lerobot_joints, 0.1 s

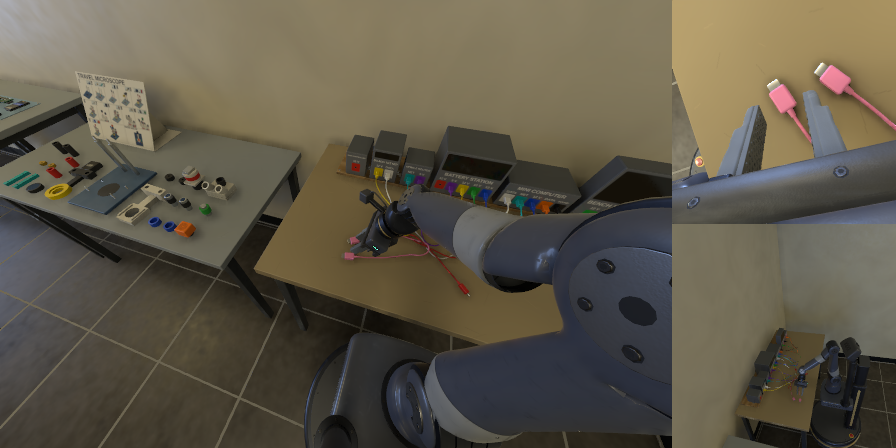R joints -22 11 114 37 47 -88, 344 222 79, 4 49 -87, 100 -8 0, 34. Torso joints 414. Base. Camera 11 177 593, 58 19 -79, 31 -95 0
{"j1.pos": -22.0, "j2.pos": 11.2, "j3.pos": 114.3, "j4.pos": 37.2, "j5.pos": 46.9, "j6.pos": -87.5, "grip.pos": 31, "t1.pos": 414.4, "forward.pos": 0.0, "left.pos": 0.0, "turn_left.pos": 0.0}

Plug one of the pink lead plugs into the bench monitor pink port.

{"j1.pos": -23.5, "j2.pos": 13.1, "j3.pos": 115.9, "j4.pos": 39.0, "j5.pos": 44.7, "j6.pos": -90.8, "grip.pos": 31, "t1.pos": 414.4, "forward.pos": 0.0, "left.pos": 0.0, "turn_left.pos": 0.0}
